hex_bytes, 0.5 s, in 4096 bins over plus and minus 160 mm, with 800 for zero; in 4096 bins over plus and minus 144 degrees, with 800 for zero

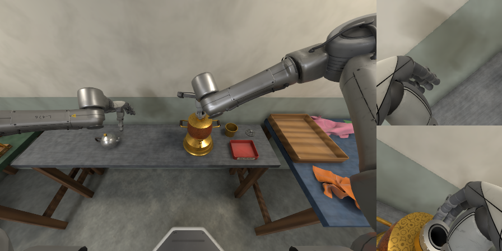R 61 429 501, 1 100 0, 19 0 98, 45, tips 14 21 134, 25 81 135, 6 83 135, -11 76 131. L -318 481 500, 0 100 0, -10 0 -99, 104, tips 9 10 133, 25 -112 134, 7 -113 136, -11 -113 131. Base. Head 0 46. Camera 684, 0 72 69, 100 0 0

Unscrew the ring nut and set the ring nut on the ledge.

7E07E8805802800511B4E7F480780D800800800800800800800800800800800800800800800000800800800800800800800800800800800800800800800800800
